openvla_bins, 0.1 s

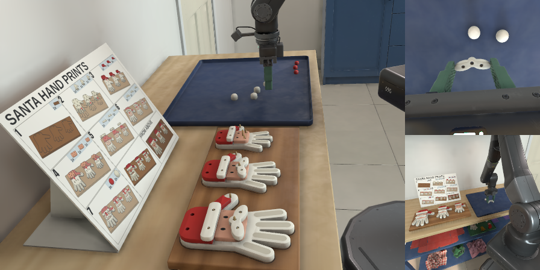R 196 -159 1219, 10 88 46, 10 -47 88, 56. Base. Camera 497, -10 -88 -46

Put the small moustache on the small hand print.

122 135 112 128 129 129 122 128 128 128
